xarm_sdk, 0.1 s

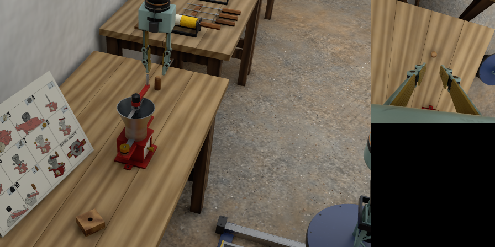R 955 -14 129, -1 1 -100, -99 -11 1, 49. Camera 446 1470 1078, 20 -77 -61, -95 -29 6
arm.set_servo_cartesian([955.0, -13.8, 129.3, 179.4, 0.8, -83.7])
arm.set_gripper_position(239)

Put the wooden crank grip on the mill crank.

arm.set_servo_cartesian([961.4, -45.1, 106.3, 180.1, -0.1, -84.1])
